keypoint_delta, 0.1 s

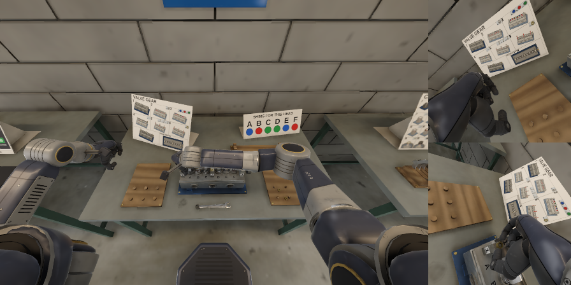R -152 592 346, 0 100 0, -65 0 76, 9, tips 18 30 106, 18 64 107, 7 43 72, -10 41 62, -22 40 56. L -400 499 336, 0 100 0, 1 0 -100, 20, tips 17 -22 106, 17 -72 108, 6 -43 74, -10 -40 66, -22 -39 60. Base. Head 0 49. Camera 741, 0 75 66, 100 0 0

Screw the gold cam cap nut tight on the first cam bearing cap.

R499499499499499505501500495t500500501i499499500m500500502r500500502l500501501 L500500500500500496500500505t500500500i500499500m500500500r500500500l500500500 B500500500
